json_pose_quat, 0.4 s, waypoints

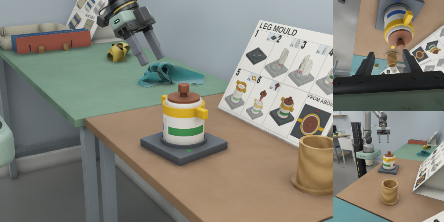R 438 -305 237, 27 -46 -84, 87 50 0, 60. Camera -90 -1341 510, 45 83 -33, 88 -48 -1
{"arm": {"position": [0.438, -0.305, 0.237], "rotation": [0.242, 0.481, 0.831, -0.139], "gripper": 0.060}}

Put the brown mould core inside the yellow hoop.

{"done": true}
